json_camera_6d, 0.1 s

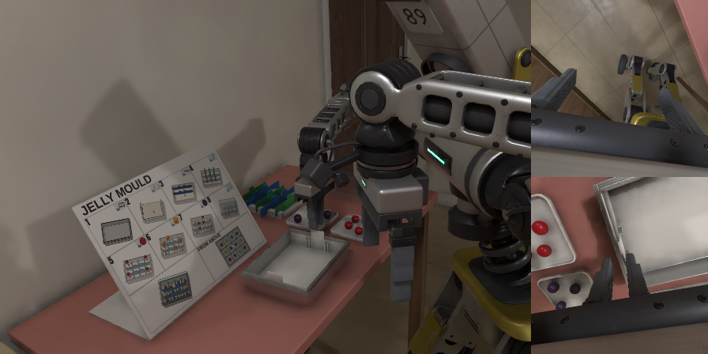R 124 109 1192, 7 92 38, -58 35 -74, 18. L 144 102 591, 8 92 38, -7 -38 92, 110. Base. Camera 647, -8 -92 -38
{"right": {"position": [0.124, 0.109, 1.192], "rotation": [0.812, 0.171, -0.559, -0.580, 0.347, -0.737], "gripper": 0.018}, "left": {"position": [0.144, 0.102, 0.591], "rotation": [-0.994, 0.105, -0.032, -0.070, -0.377, 0.924], "gripper": 0.110}, "base": [0.000, 0.000, 0.000]}

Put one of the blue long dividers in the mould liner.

{"right": {"position": [0.105, 0.085, 1.226], "rotation": [0.627, 0.254, -0.737, -0.776, 0.287, -0.561], "gripper": 0.018}, "left": {"position": [0.144, 0.102, 0.592], "rotation": [-0.994, 0.105, -0.032, -0.070, -0.376, 0.924], "gripper": 0.110}, "base": [0.000, 0.000, 0.000]}
